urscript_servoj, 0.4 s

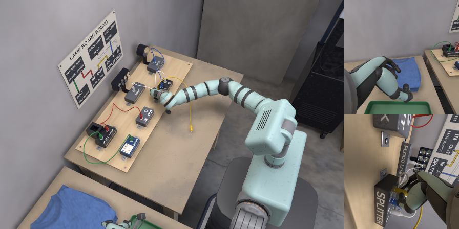R joints 72 46 -65 76 42 -94 55, 677 -312 938, 16 -80 -58, 99 16 4, 0, tips 11 32 89, 15 51 93, 5 38 53. L joints 2 84 26 115 103 -74 81, 467 401 1083, 23 -51 -83, -91 -41 0, 24, tips 14 -14 90, 13 -64 91, 5 -37 62. Torso joints 230. Base. Camera 179 554 2120, 25 -52 -82, -90 -43 0
servoj([1.2608, 0.8005, -1.1377, 1.3334, 0.7303, -1.6480, 0.9644]) # right
rq_move(255) # right
set_thumb([0.011, 0.032, 0.089]) # right
set_index([0.015, 0.051, 0.093]) # right
set_middle([0.005, 0.038, 0.053]) # right
servoj([0.0395, 1.4588, 0.4507, 2.0019, 1.8052, -1.2946, 1.4172]) # left
rq_move(180) # left
set_thumb([0.014, -0.014, 0.090]) # left
set_index([0.013, -0.064, 0.091]) # left
set_middle([0.005, -0.037, 0.062]) # left
set_torso([0.230])
set_base([0.000, 0.000, 0.0000])

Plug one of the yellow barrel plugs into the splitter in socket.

servoj([1.2689, 0.8037, -1.1308, 1.3313, 0.7496, -1.6536, 0.9442]) # right
set_thumb([0.020, 0.059, 0.066]) # right
set_index([0.024, 0.018, 0.062]) # right
set_middle([0.005, 0.038, 0.052]) # right
servoj([0.0413, 1.4619, 0.4517, 2.0002, 1.8083, -1.2952, 1.4176]) # left
set_thumb([0.013, -0.014, 0.090]) # left
set_base([0.000, 0.000, 0.0001])
